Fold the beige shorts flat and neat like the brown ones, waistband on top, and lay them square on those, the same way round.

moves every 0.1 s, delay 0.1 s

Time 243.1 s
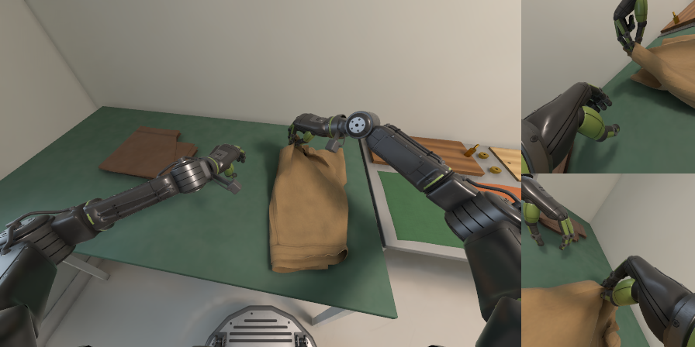C548 R523608380467591526429458556000t513536626i523547625m507552628r489543556l478541551e598584293 L479622363517591538461542418040t515480625i521425625m504426626r487426621l472423609e394592286 E500548

L503501508502505498500
L504502511504507497500
L505503513504509496500
L505503514504510495500
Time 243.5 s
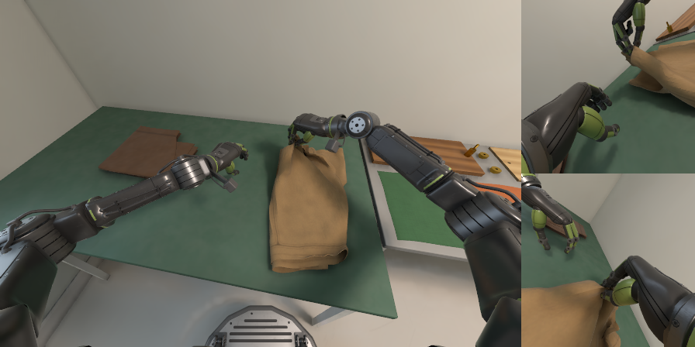C548 R523608380467591526429458556000t513536626i523547625m507552628r489543556l478541551e598584293 L481623367525588540456547424040t515480625i521425625m504426626r487426621l472423609e394592286 E500548

L506503514505510495500
L506502515505510495500
L506503514505510496500
L506502515505510496500
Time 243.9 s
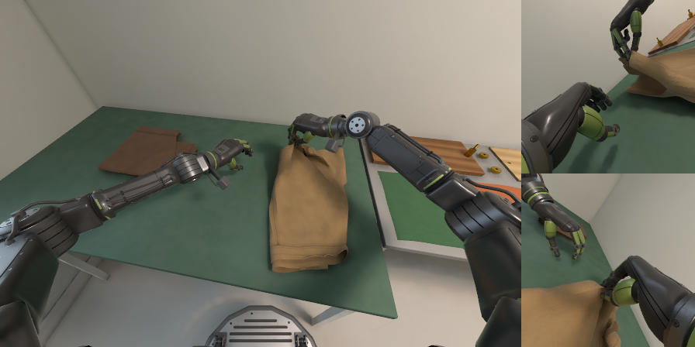C548 R523608380467591526429458556000t513536626i523547625m507552628r489543556l478541551e598584293 L484625374537583541448555435040t515480625i521425625m504426626r487426621l472423609e395589289 E500548

L506502515505510495500
L505502516505509495500
L505503515505509495500
L505502515505510495500
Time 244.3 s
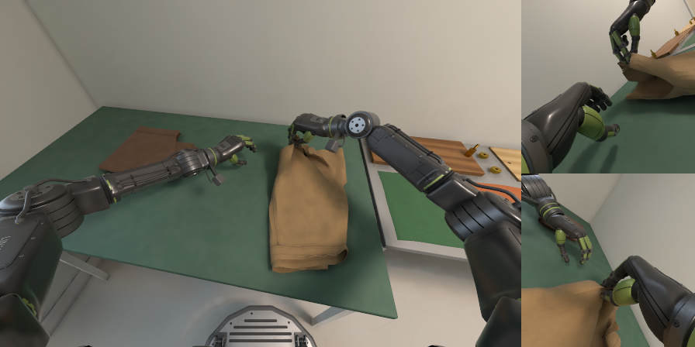C548 R523608380467591526429458556000t513536626i523547625m507552628r489543556l478541551e598584293 L487627381549577541444563447040t515480625i521425625m504426626r487426621l472423609e399582296 E500548

L506502515505510496500
L506502515504510496500
L506502513504509496500
L505502512504508496500
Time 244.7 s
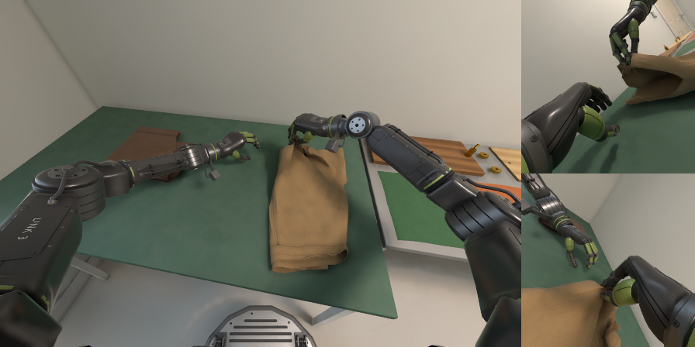C548 R523608380467591526429458556000t513536626i523547625m507552628r489543556l478541551e598583293 L489628388560571537441570460040t515480625i521425625m504426626r487426621l472423609e410577304 E500548

L504502509503506497500
L502500505502504498500
L500499502501502499500
hold
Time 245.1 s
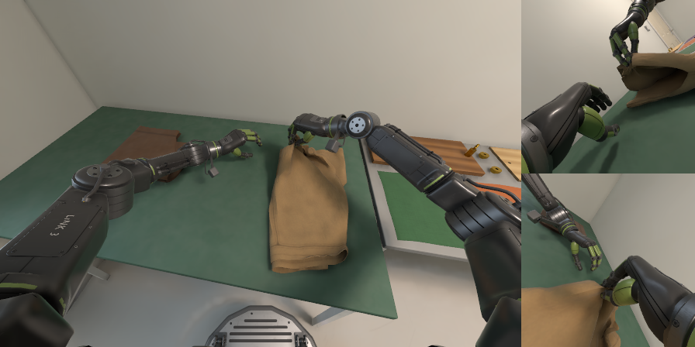C548 R523608380467591526429458556000t513536626i523547625m507552628r489543556l478541551e598583293 L491629392566567535441574468040t515480625i521425625m504426626r487426621l472423609e422580307 E500548

hold
hold
R499501500500499501500 L497498497500499501500
R497502502501498501500 L494496495499499502500
R495504504501498501500 L491493494499498502500
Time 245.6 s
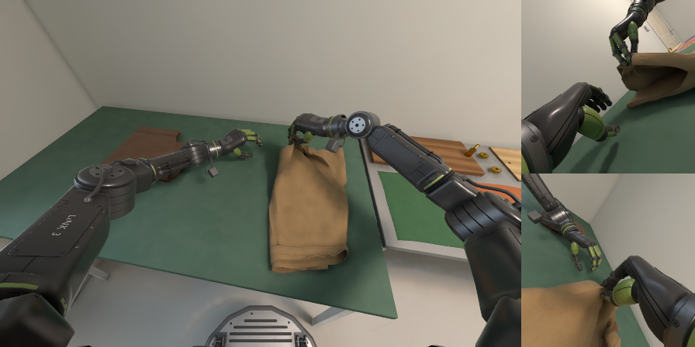C548 R523609380466590526428457555000t513536626i523547625m507552628r489543556l478541551e598584293 L491629391565567535441574468040t515480625i521425625m504426626r487426621l472423609e422580307 E500548

R495506506501497501500 L488493491498498503500
R494507506501496501500 L486492490498498504500
R494507507501496502500 L486491489497497504500
R495508507501496502500 L487490488497497504500
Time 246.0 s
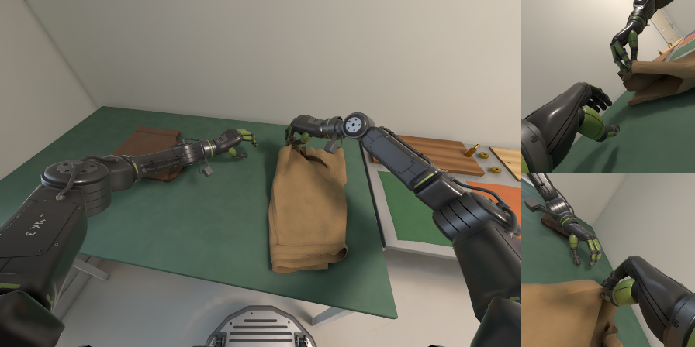C548 R521612383464590526427456551000t513536626i523547625m507552628r489543556l478541551e594586295 L486627388561571535438570464040t515480625i521425625m504426626r487426621l472423609e412575305 E500548

R496508506501496502500 L487491487497497505500
R496508506502496502500 L488490487498497505500
R497508505502496501500 L489490487498497504500
R498507505501496501500 L491491487497498504500
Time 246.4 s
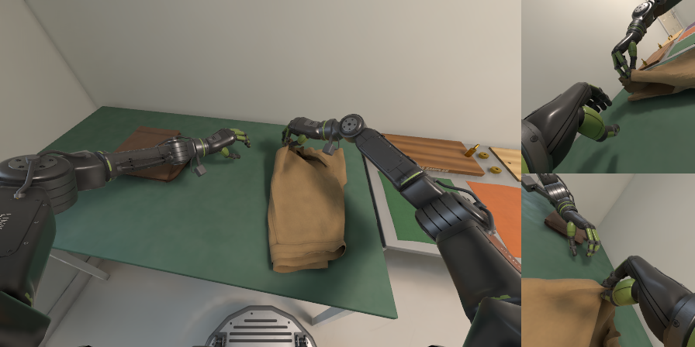C548 R519616386459588525425452546000t513536626i523547625m507552628r489543556l478541551e588589297 L480623383554577535435564458040t515480625i521425625m504426626r487426621l472423609e402568302 E500548

R499507504501496502500 L492491486497498505500
R499507503501497501500 L494491486497497505500
R500507502500498499500 L495491485497497504500
R501506502499498498500 L496490485497497503500
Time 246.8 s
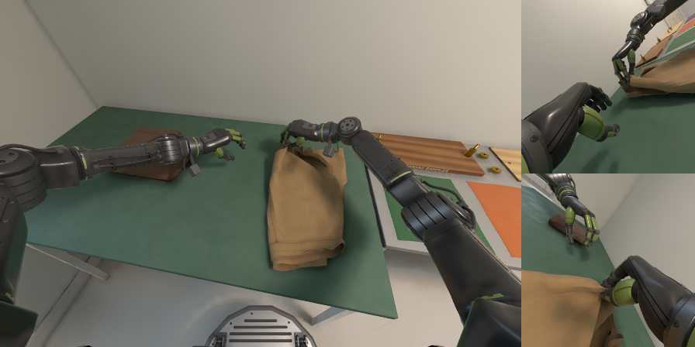C548 R518620388456587523424450541000t513536626i523547625m507552628r489543556l478541551e583591299 L476620378547582533433557453040t515480625i521425625m504426626r487426621l472423609e395562298 E500548

R501506502499498498500 L496490485497497504500
R501506502500498498500 L496491485497497504500
R501507503499498498500 L496491484496497504500
R500507502499498497500 L496491483496497504500
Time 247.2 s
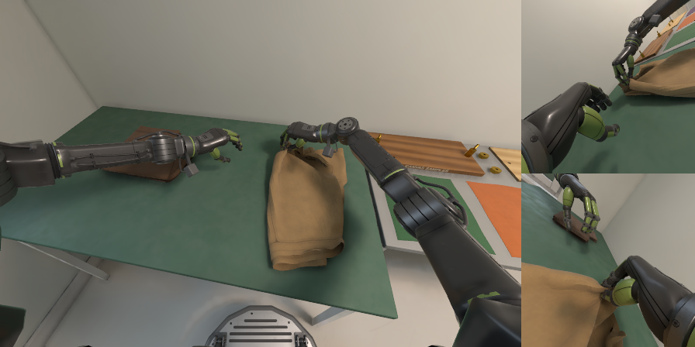C548 R518623390458588521421453539000t513536626i523547625m507552628r489543556l478541551e579590301 L474616372540586532433551447040t515480625i521425625m504426626r487426621l472423609e390556295 E500548

R501506502499498497500 L496490484497497504500
R502506501499498497500 L497490483497497504500
R502506501499498498500 L497490483497497504500
R502507500499498498500 L498491483497497503500
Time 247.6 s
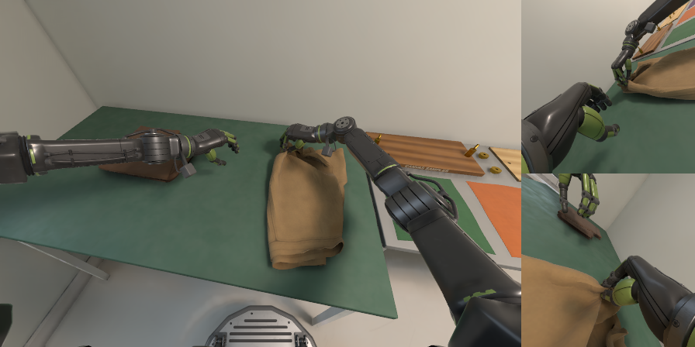C548 R519627391461590518418457538000t513536626i523547625m507552628r489543556l478541551e575588303 L472612365534590529432544441040t515480625i521425625m504426626r487426621l472423609e387548291 E500548

R502506501499498497500 L498491483496497503500
R503505500499498497500 L498491483497497504500
R503504499500498498500 L498491485497497504500
R503503499 L499494488
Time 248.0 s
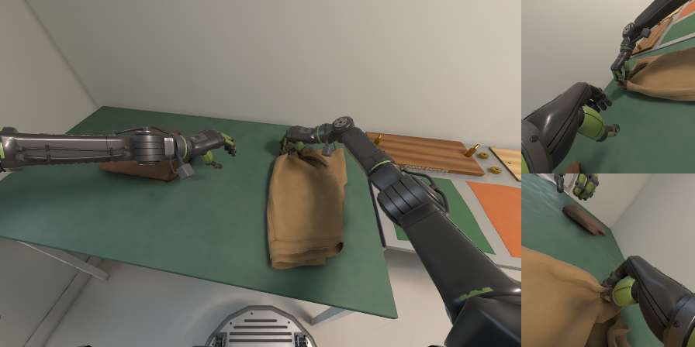C548 R520630392464592515415461536000t513536626i523547625m507552628r489543556l478541551e571586306 L470609357527593526433538436040t515480625i521425625m504426626r487426621l472423609e385541288 E500548

R502501499500499499500 L500495491499499501500
L500497495499499501500
hold
hold
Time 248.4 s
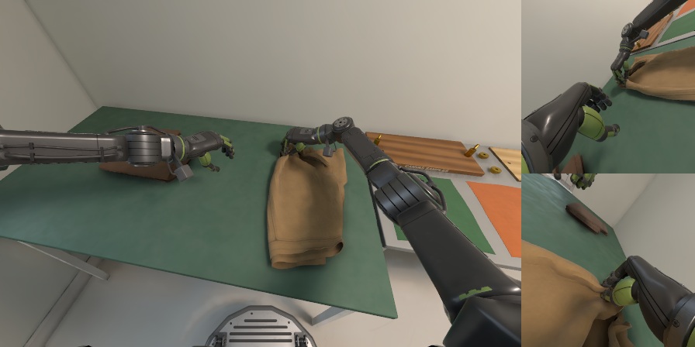C548 R520631392465593514414462534000t513536626i523547625m507552628r489543556l478541551e570585306 L470607354524594525434535433040t515480625i521425625m504426626r487426621l472423609e385538287 E500548

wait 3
L501499499
R501500498 L502499499
hold
hold
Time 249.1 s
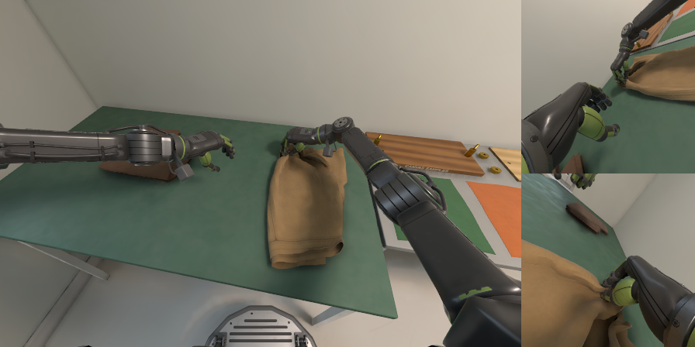C548 R521631392465593514414462534000t513536626i523547625m507552628r489543556l478541551e570586306 L470607354524594524434534433040t515480625i521425625m504426626r487426621l472423609e385537287 E500548

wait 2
R501499497
R501499496
R502500494
R502501493
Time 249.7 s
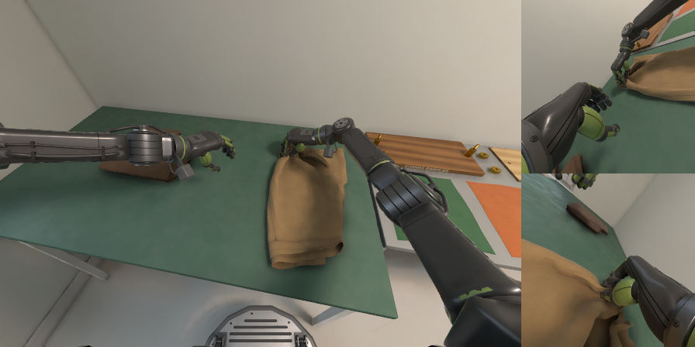C548 R521632391465593514414462534000t513536626i523547625m507552628r489543556l478541551e571586306 L470607354524594524434534433040t515480625i521425625m504426626r487426621l472423609e385538287 E500548

R503501491
R502501490
R502501491
R502501492
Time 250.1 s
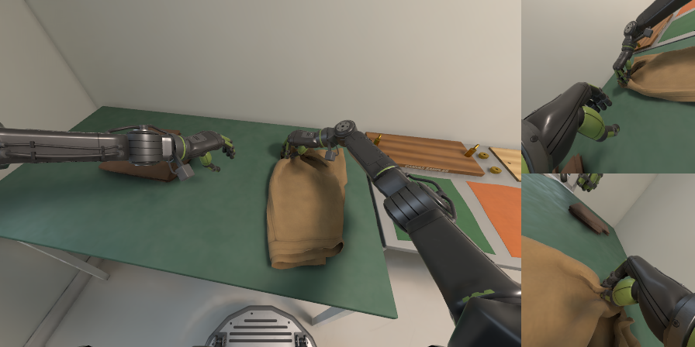C548 R522632388465593515414462534000t513536626i523547625m507552628r489543556l478541551e576589303 L470607354524594524434534433040t515480625i521425625m504426626r487426621l472423609e385538287 E500548

R502502493
R501502495
hold
R501501498499500500500
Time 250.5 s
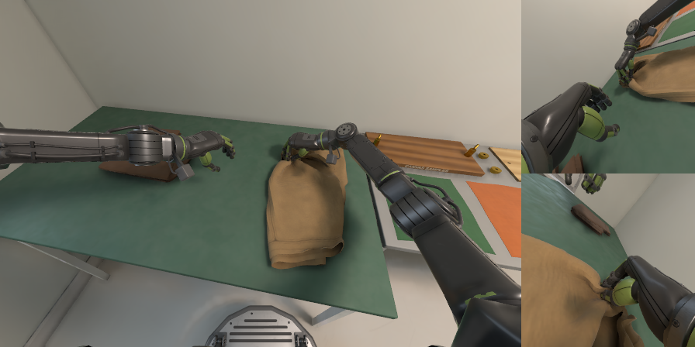C548 R522633386465593515414462534000t513536626i523547625m507552628r489543556l478541551e578591301 L470607354524594524434534433040t515480625i521425625m504426626r487426621l472423609e385538287 E500548

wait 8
R500499499500500500500
hold
hold
hold
R500499499
hold
hold
hold
Rt506537483i496486493
Rt504524490i499498499m499491493r500500502l500499501
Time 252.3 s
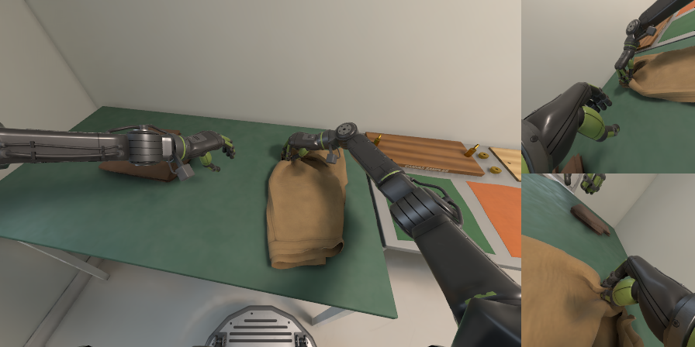C548 R522632386465593514414462535000t513536626i523547625m507552628r489543556l478541551e578591301 L470607354524594524434534433040t515480625i521425625m504426626r487426621l472423609e385538287 E500548

Rt502499498i501515502m500510498r501498506l501499505
Rt502480499i502524501m500522498r500498505l501497506
Rt501476500i501525499m499519499r500498507l501499506
Ri499516499m499516499
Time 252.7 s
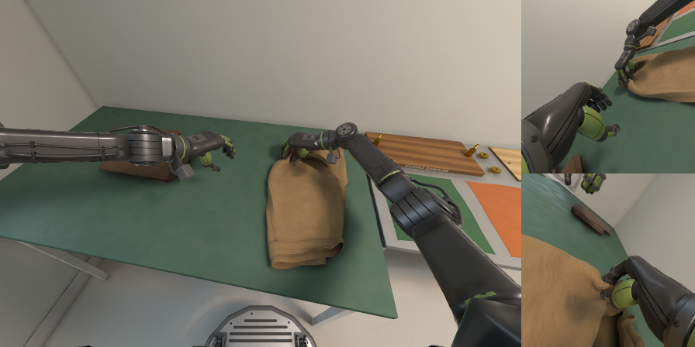C548 R522633386465593514414462535014t515533624i524561627m507563626r490541561l479539555e578591301 L470607354524594524434534433040t515480625i521425625m504426626r487426621l472423609e385538287 E500548

Ri499508499l500500503
Rt500494500i500502500m500503500
hold
R501499499
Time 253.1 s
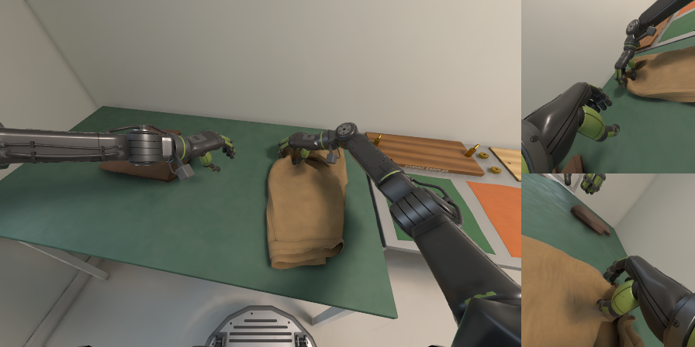C548 R522632386465593514414462535047t515516624i524578625m506578625r490540566l478539560e578591301 L470607354524594524434534433040t515480625i521425625m504426626r487426621l472423609e385538287 E500548

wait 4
Rt501497500
hold
hold
Rt500497500
hold
R501497497
R502494496
R504488497500501500500
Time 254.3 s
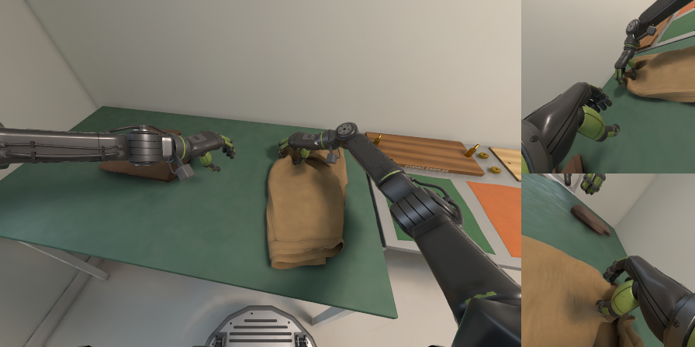C548 R522632386465593514414462535048t515515624i524578625m506578625r490540566l478539560e579591301 L470607354524594524434534433040t515480625i521425625m504426626r487426621l472423609e385538287 E500548

R505483498500502500500t499500500
R506479497500503500500t500502500
R508478497500504500500
R510478497500505500500t500502500
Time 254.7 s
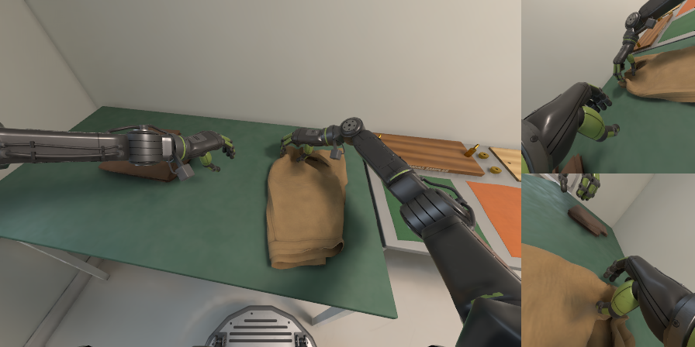C548 R524626385466593515415463537049t515514624i524578625m506578625r490540566l478539560e584589299 L470607354524594524434534433040t515480625i521425625m504426626r487426621l472423609e385538287 E500548

R511479497500505500500
R511481496500505500500
R512482497499506500500
R514483497499507500500
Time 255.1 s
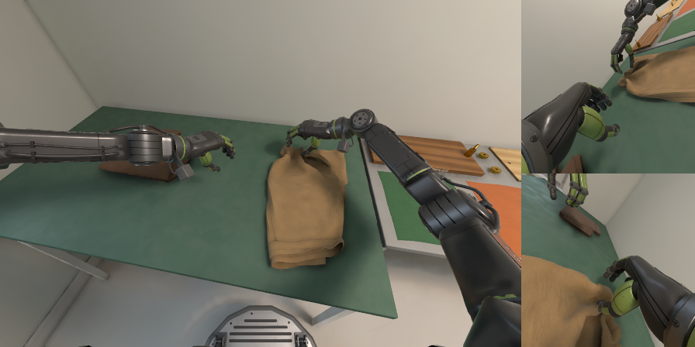C548 R529617384467593518418463544047t515515624i524578625m506578625r490540566l478539560e590587297 L470607354524594524434534433040t515480625i521425625m504426626r487426621l472423609e385538287 E500548

R515483496500507499500
R516483495500507499500
R516484496499506499500e515489493 L500499499
R516487496499506499500
